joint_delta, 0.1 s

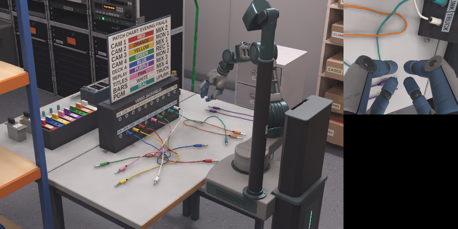R joints 87 -52 22 96 -25 38 19, 535 -340 986, 46 9 -88, 75 -57 33, 22, tips 0 -20 157, 20 0 158, 0 20 157, -20 0 157. Torso joints 577. Base. Camera -863 1605 2016, 58 -69 -43, -77 -64 0

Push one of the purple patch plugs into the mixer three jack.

R452603575361477623471501i500500500m500501500r500500500 B500500500
